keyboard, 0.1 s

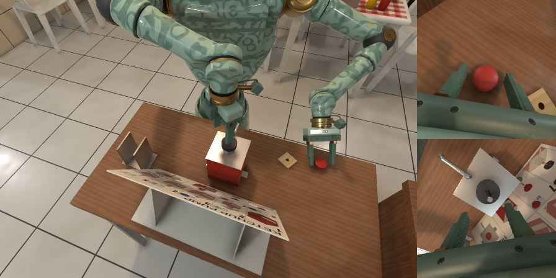R 28 508 388, 1 100 -8, 46 -7 -89, 60. L 380 704 397, 2 64 -76, -100 0 -3, 62. Camera 732, -2 81 58, 100 2 0

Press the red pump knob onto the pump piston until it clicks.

R> a9 r2 k2 q11 j2 L> f4 s1 x40
